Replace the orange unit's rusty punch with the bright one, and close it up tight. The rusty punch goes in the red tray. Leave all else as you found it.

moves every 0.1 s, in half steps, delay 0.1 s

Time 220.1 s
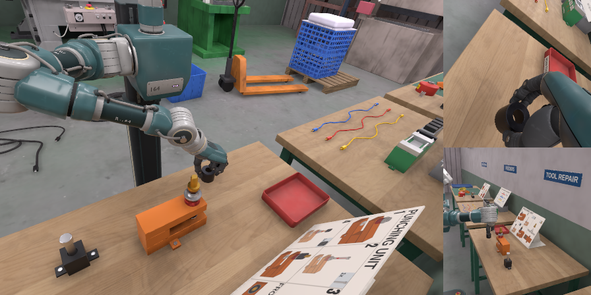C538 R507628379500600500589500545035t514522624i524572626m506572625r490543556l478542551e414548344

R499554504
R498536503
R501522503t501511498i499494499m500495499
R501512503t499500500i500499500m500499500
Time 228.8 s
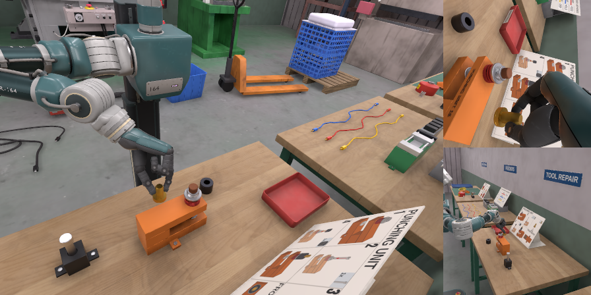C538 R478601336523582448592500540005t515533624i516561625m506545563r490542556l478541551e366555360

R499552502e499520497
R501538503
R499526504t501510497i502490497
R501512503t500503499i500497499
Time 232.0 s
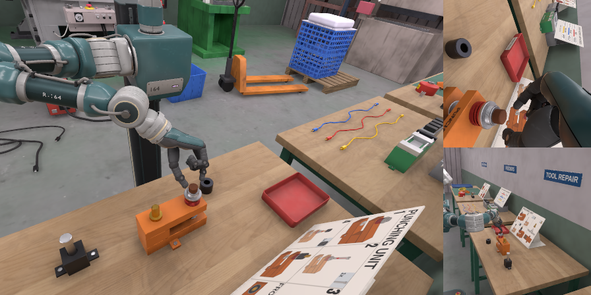C538 R497603349533582454581500558019t515523624i516570625m507544574r490540566l479539559e383549351

R500520500
R500526500
R501524503
R501516503t500502500i500497500
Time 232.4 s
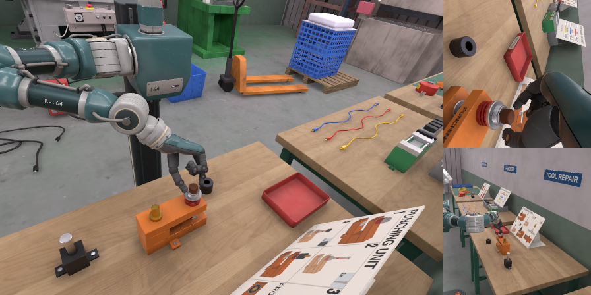C538 R496608348533583454581500558019t515523624i516570625m507544574r490540566l479539559e383551351

R501508506t500508500i500492500
Rt500504500i500496500
Rt500505499i500495499m500500499r500500499l500500499
R501500503t501508498i501491497m500500497r500500497l500500497
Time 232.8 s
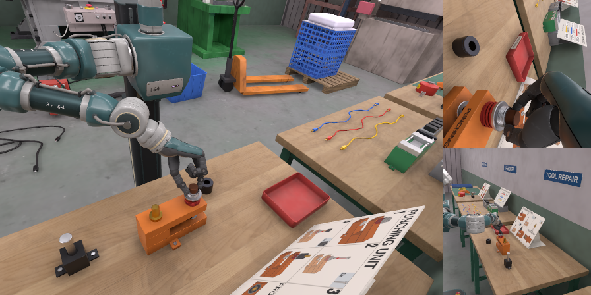C538 R497610349533582454581500558011t515529624i516565626m507544574r490540566l479539559e383552350

hold
Rt500505499i501494499m500500497r500500497l501500497
Rm500500497r500500497l501501498
Rt500505499m500500497l501501498
Rt500507499i500492498m500500497r500500497l500500498
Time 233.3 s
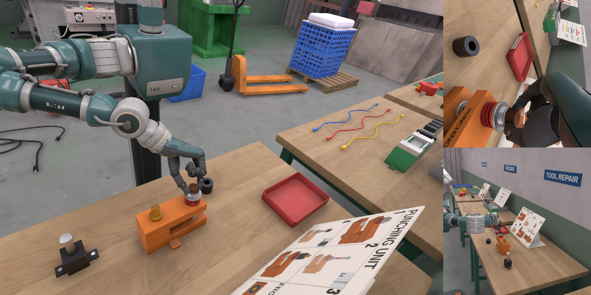C538 R497610349533582454581500558009t515530624i516564625m507544569r490540561l479540555e383552350

Rm500500497l500500498
R501498503t500508498i501491497m500500497r500501497l500500498
R501490503m500500497l500501498
R501478503r500501498
R501456503t501509498i502490498m500501498l500501499e493478507
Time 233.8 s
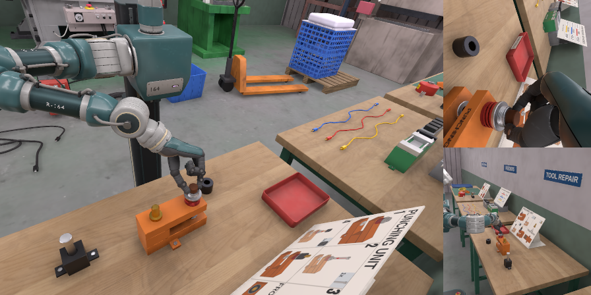C538 R497609349533583454581500558008t515530624i515564625m507544565r490541558l479540552e383552350

R501438503i502489497r499501498l500501499
R501422503t501511497i502488497
R501416503t500512496i501487496r499501499
R501412503r500501499
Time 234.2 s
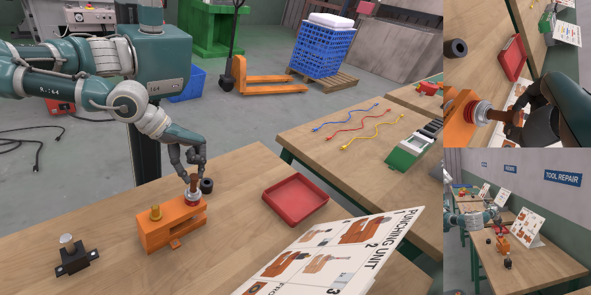C538 R496598349533582454581500558009t516530624i516563625m507545563r490542556l478541551e382547352

R507412505500502500500
R533426515506510502500e533456498
R563448524513522502500e565438494
R592476536519532501500
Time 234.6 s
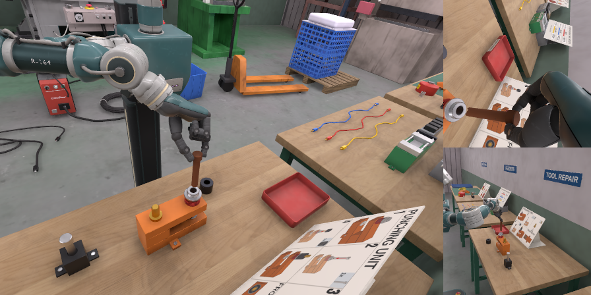C538 R498581349532583455583499556009t515530624i515563625m507545563r490543556l478541551e384541353

R605498541523538499500
R610518544527540499500e623450497
R612532545527542499500
R614540547527544499500
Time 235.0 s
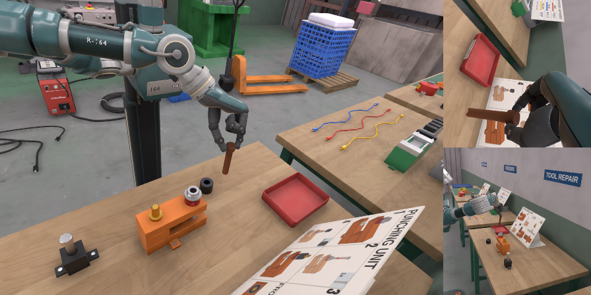C538 R518580357521590463594492533009t515530624i515563625m507545563r490543556l478541551e407529351

R614550547528546498500
R613552544528546498500e636508518
R611554543528544498500e634520524
R611554543527544499500e629530531
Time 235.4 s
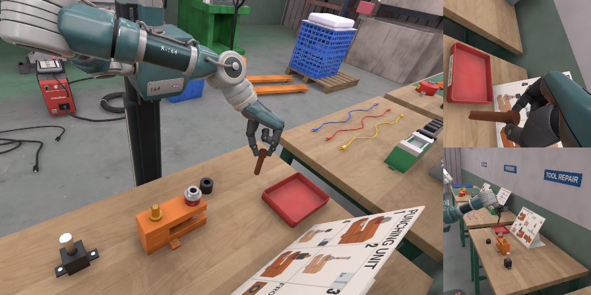C538 R541589366511597477599489500008t515530624i515563625m507545563r490543556l478541551e435526354

R610554544528544498500e626542536
R610554544528544498500e622550545
R609554543527544499500e614562549
R603550541526542498500e601586543
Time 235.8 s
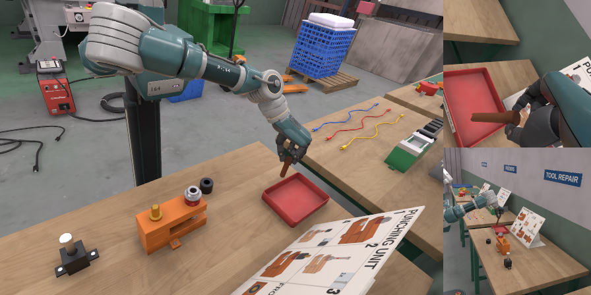C538 R564600375507600495595492468008t514530624i515563625m507545563r490543556l478541551e461533361

R590542535523536499500e583600535
R562532523516526499500e560590526
R537520513510516500500e535564519
R514508507504508498500e516534509
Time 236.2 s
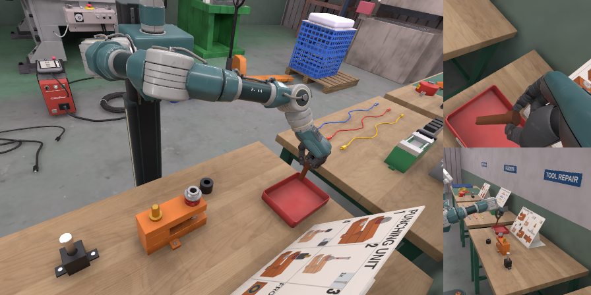C538 R583609382507599510584500445008t514531624i515563625m507545563r490543556l478541551e479550369

hold
hold
hold
hold
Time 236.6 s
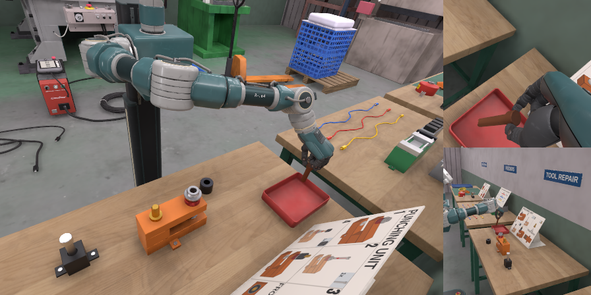C538 R585611383508599511582500442008t514531624i515563625m507545563r490543556l478541551e481554370

hold
R497498501
Rt503512497
R497498501
R497498501
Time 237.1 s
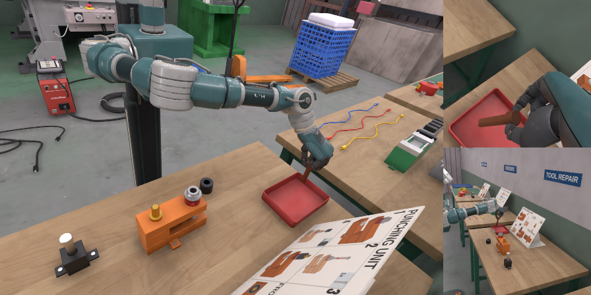C538 R585611383508599511582500442008t515531624i515563625m507545563r490543556l478541551e480554370

hold
hold
R501510503e503522499
R502524504e506540499
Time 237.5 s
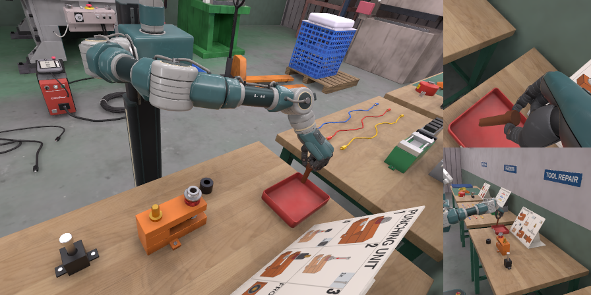C538 R585611383508599511582500442008t516531624i515563625m507545563r490543556l478541551e480554370

R503536507e507550500
R503536507e504548501
R499534502e501544498
R493526493e496536492
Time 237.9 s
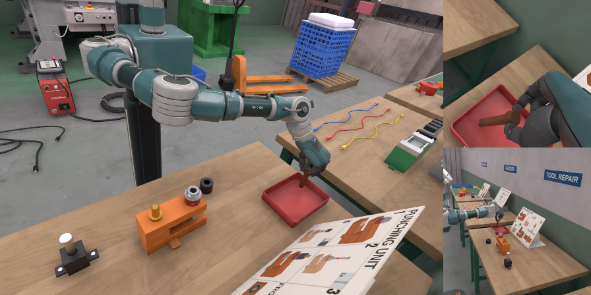C538 R585618383508599511582500442008t516531624i515563625m507545563r490543556l478541551e481563370

R482518480497500501500
R474516470496500502500e484522481
R472522464495500504500t500512497e482532480
R472528464494500505500e476542481
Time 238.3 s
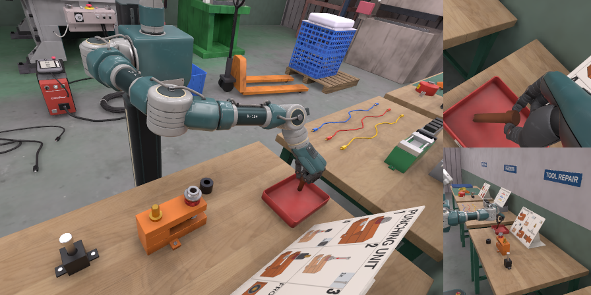C538 R582623378507599509582500442008t516531624i515563625m507545563r490543556l478541551e479568367

R475534466492500504500
R478538473492500504500
R481544478492500504500
R485546483494500505500e499530502
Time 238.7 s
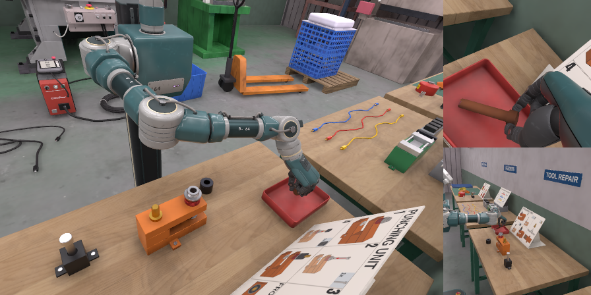C538 R577630371503600504582500442008t515531624i515563625m507545563r490543556l478541551e475574364

R491542489494500505500e498538506
R493534495495500504500e500534507
R497526501496500502500e504520508
R497520501t501509498i502491498
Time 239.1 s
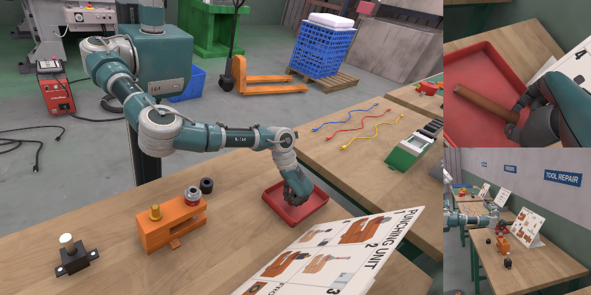C538 R575639369500600501582500442008t515531624i515563625m507545563r490543556l478541551e474581364

R499512502t500503499i500497499
Rt500499500i500501500
Rt500499500i500501500
Rt500498500i500502500
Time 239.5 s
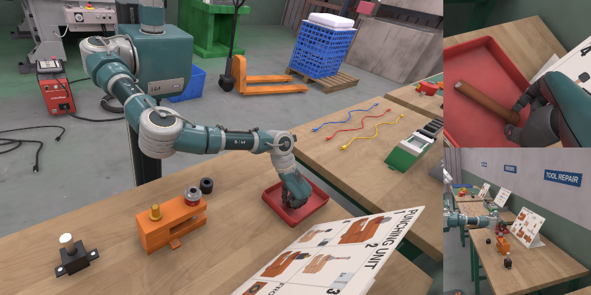C538 R575641368500600500582500442011t515529624i515565625m507545563r490543556l478541551e474582364

Rt500498500i500502500
Rt500494500i500505500m500499502r500499501l500499501
Rt500494500i500505500m500499505r500497503l501498503
Ri500504500m500498507r500498506l501498505
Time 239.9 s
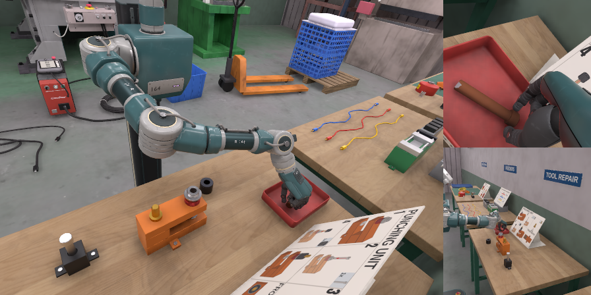C538 R575641368500600500582500442016t515525624i515569625m507544564r490542556l478541551e474582364

Rm499499507r500499504
Ri500501500m499500506r500500503
Rm500500502r500501504l500500502
Rm500501502r500500504
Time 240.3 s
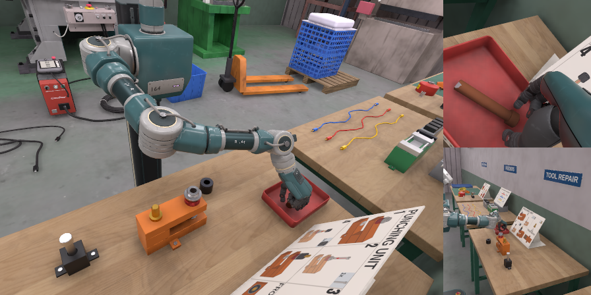C538 R575641368500600500582500442020t515522624i515572625m506543572r490540562l479539556e474582364

Rr500500502l500500502
Rr500500502l500500502
Rm500500501
Rr500500501
R499498502t500501500
R499488502t500505499i500495499m500500499r500500499
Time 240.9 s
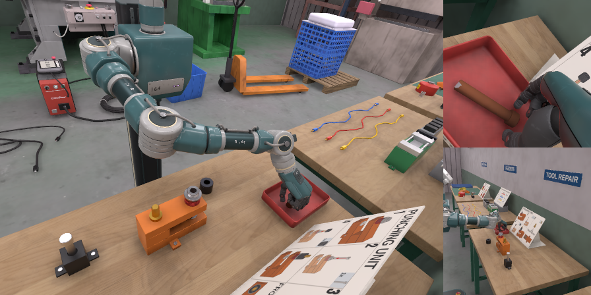C538 R575641368500600500582500442021t515522624i515572625m506543574r490540566l478539559e474582364

R499470502t500501500i500499500m500500501r500499500l501500501
R496444499t500504500i500496500m500501500r500500499l501500500
R488422497497500501500t500498500i500501500m500500501r500500501
R463412487494496501500
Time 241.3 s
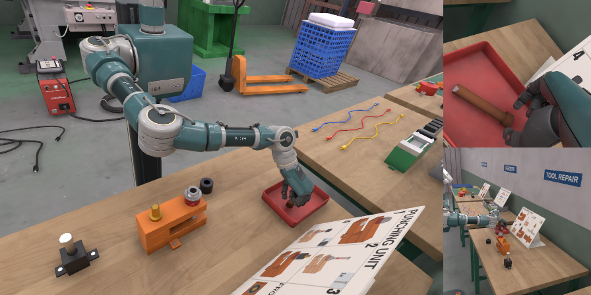C538 R575635368500600500582500442017t515525624i515570625m506543574r490540566l479539559e473580363

R435412477492492502500t500498500e448446452
R406424464489488505500l500500501e421450441
R387436459487484505500e402454438
R378444455485484507500
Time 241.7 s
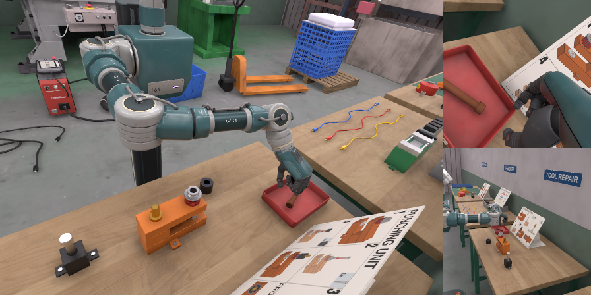C538 R563618364499600494584498446018t515523624i515570625m506543574r490540566l479539559e463570354

R375448456485484507500
R375450456485484507500
R375458456484484506500e372472470
R374466454483484508500e370474481
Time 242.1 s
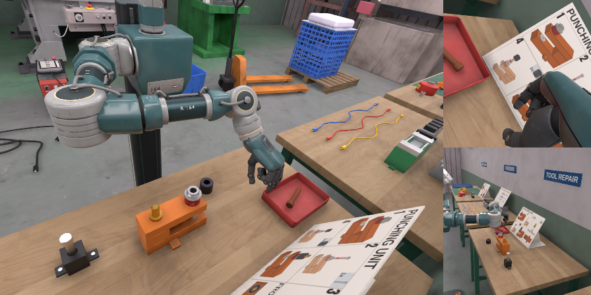C538 R538607354497599483590495457018t515523624i515570625m506543574r490540567l479539560e439563344

R371474455484484509500e363482491
R369482454485484507500
R369490454485484507500
R369498454485484507500
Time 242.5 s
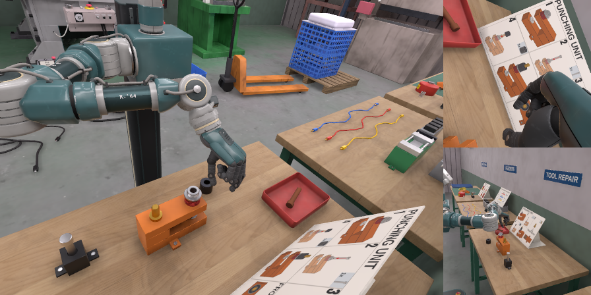C538 R511601344496596472595495468018t515523624i515570625m506543574r490540567l479539560e411559342

R369504454485484507500
R369506454485484507500
R369508454485484507500
R371514455487484505500
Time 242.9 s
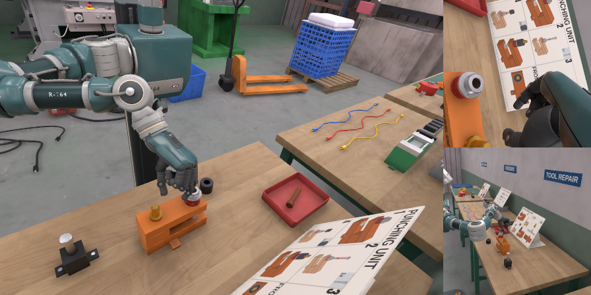C538 R484601334496592461598496479018t515523624i515570625m506543574r490540567l479539560e381562350

R374520454485484504500
R377526457485486504500
R385532460485486507500
R397534463487486505500
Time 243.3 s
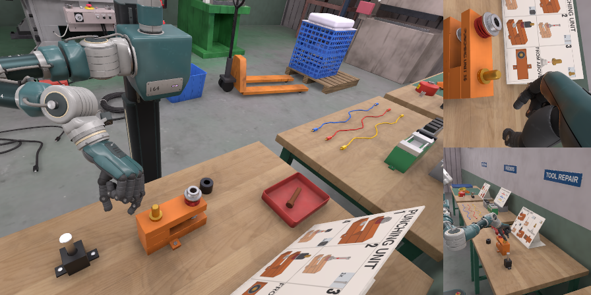C538 R458605324498587451599497490018t515523624i515570625m506543574r490540567l479539560e356566368

R414532470489488505500
R439524480493492503500e467506548
R462514488496496502500
R485504494496498502500
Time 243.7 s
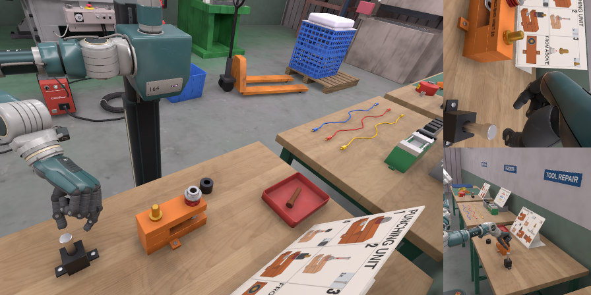C538 R439611317500583444600499498018t515523624i515570625m506543574r490540567l479539560e345567382

R496500499
hold
hold
hold
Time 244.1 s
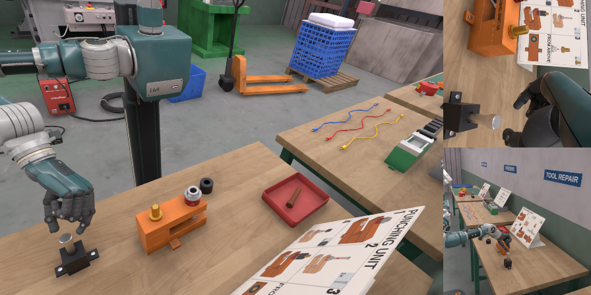C538 R437612316499582443600500499018t515523624i515570625m506543574r490540567l479539560e344567384

hold
R502498504
R504498505
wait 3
R496500502
R490500500
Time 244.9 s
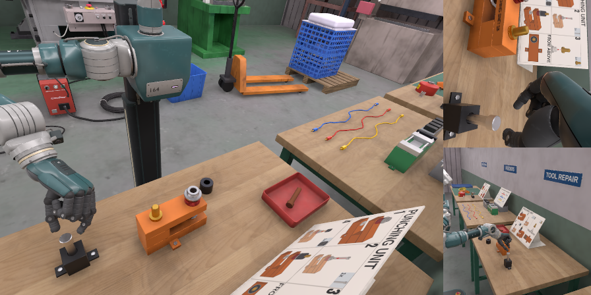C538 R437612316499582443600500499018t515523624i515570625m506543574r490540567l479539560e345567383

R487508498
R487518498
R492530502
R498534503
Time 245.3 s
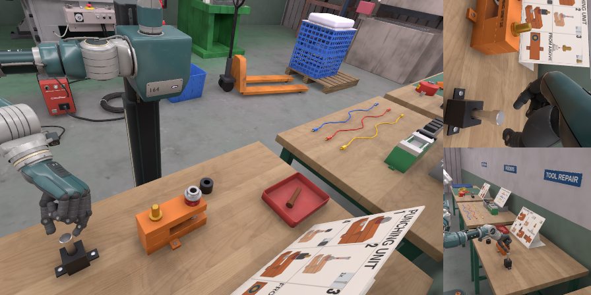C538 R435614315499582443600500499018t515523624i515570625m506543574r490540567l479539560e344567385

R501528503
R502518504t500502500i499499500
Rt501508500i500493500
R502502504t500511500i500490500
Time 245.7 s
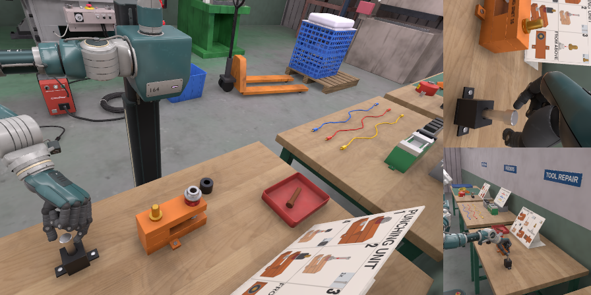C538 R434620315499582443600500499018t515524624i515570625m506543574r490540567l479539560e344567385

R501500503t500502500i500498500r500500499l500500499
Rt500506498i501494498m500500498r500500498l500500498
Rt501512496i502488496m500500497r500500497l500500497
Rt502516495i502485495m500500497r500500497l501500497
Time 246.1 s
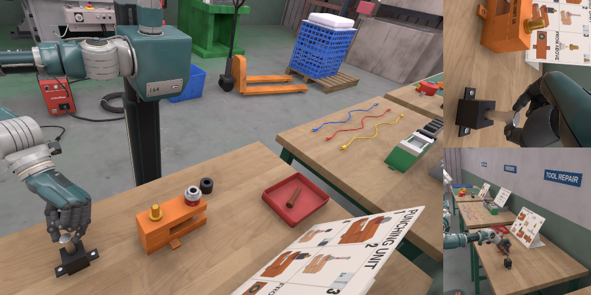C538 R434620315499582443600500499009t515530624i515565625m506543574r490540566l479539559e344567385

Rm500500497r500500497
Ri502485496m500500497r500500497l501501498
Rm500500497r500500497l500500498
Rm500500497r500500497l500500498
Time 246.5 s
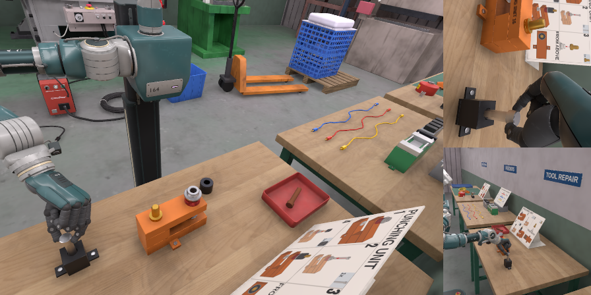C538 R434620315499582443600500499007t515531624i515563625m507544570r490540562l479540555e344567385

Rm500500497r500500497l500500498
R501488503
R501476503m500500497r500501498l500501498
R501452503
